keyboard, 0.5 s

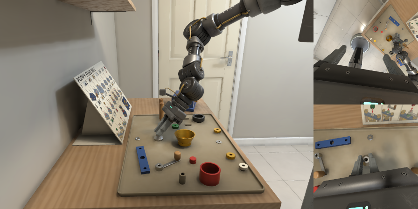R 5 374 729, -62 77 -18, -28 0 96, 18. L 240 -157 423, 0 100 0, -51 0 86, 110. Base. Camera 1275, 0 34 94, 100 1 0

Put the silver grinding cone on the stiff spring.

R> d15 r42 w33 e2 x10
